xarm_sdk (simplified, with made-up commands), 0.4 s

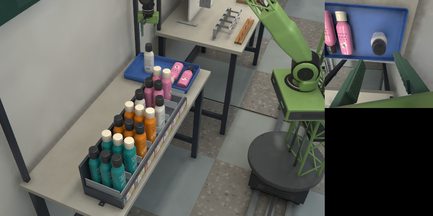R 890 -245 254, 1 0 -100, 100 -7 1, 58. Base. Camera 822 1620 1374, 0 -74 -67, -100 0 0
arm.set_servo_cartesian([890.3, -245.3, 253.9, 179.6, -0.2, 85.8])
arm.set_gripper_position(475)
base.move(0.0, 0.0, 0.0)

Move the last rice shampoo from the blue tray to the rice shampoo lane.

arm.set_servo_cartesian([890.7, -245.1, 223.9, 179.5, -0.2, 85.8])
base.move(0.1, 0.2, 0.0)
